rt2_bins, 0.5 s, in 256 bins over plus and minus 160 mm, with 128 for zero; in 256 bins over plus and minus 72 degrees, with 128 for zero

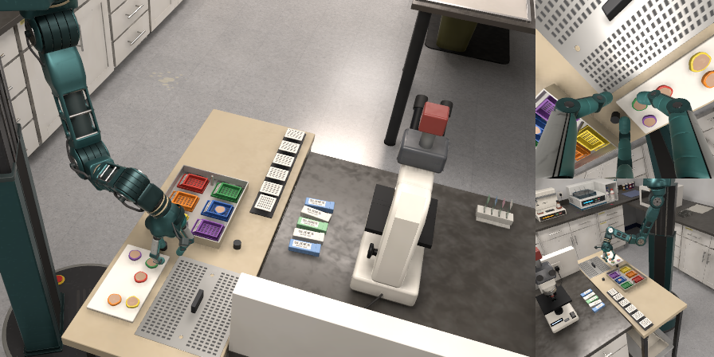R 305 -345 959, 1 0 -100, -99 12 -1, 42, tips 0 -29 152, 25 15 153, -25 14 152. Base. Camera 240 -1376 2136, 22 72 -66, 97 -22 8

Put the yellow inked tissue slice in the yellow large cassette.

0 71 66 127 128 128 122 183 128 128 128 128 128 128 128 128 128 128 128 128
